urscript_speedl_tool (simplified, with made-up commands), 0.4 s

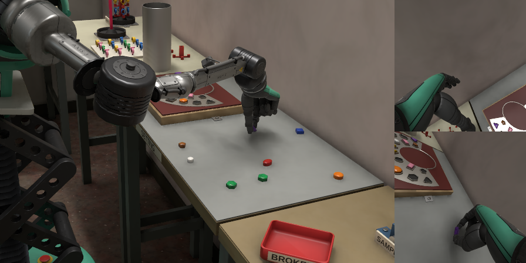R 152 534 1186, 1 100 2, 46 -2 89, 7, tips 14 30 125, 16 61 126, 7 43 69, -10 41 62, -21 40 56. L 19 192 1538, 0 100 0, -92 0 -39, 96, tips 15 12 123, 21 -106 124, 4 -106 125, -13 -107 122, -28 -104 102. Base. Camera 563, 1 42 91, 100 -3 0

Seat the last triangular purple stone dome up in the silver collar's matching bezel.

right: speedl(in_tool([0.012, 0.003, -0.003, 0.00, 0.61, -0.01]), a=5)
right: rq_move(255)
right: set_thumb([0.000, 0.000, 0.000])
right: set_index([0.000, 0.000, 0.000])
right: set_middle([0.000, 0.000, 0.000])
right: set_ring([0.000, 0.000, 0.000])
right: set_little([0.000, 0.000, 0.000])
left: speedl(in_tool([0.000, 0.000, 0.000, 0.00, 0.00, 0.00]), a=5)
left: rq_move(0)
left: set_thumb([0.000, 0.000, 0.000])
left: set_index([0.000, 0.000, 0.000])
left: set_middle([0.000, 0.000, 0.000])
left: set_ring([0.000, 0.000, 0.000])
left: set_little([0.000, 0.000, 0.000])
set_base([0.000, 0.000, 0.000])
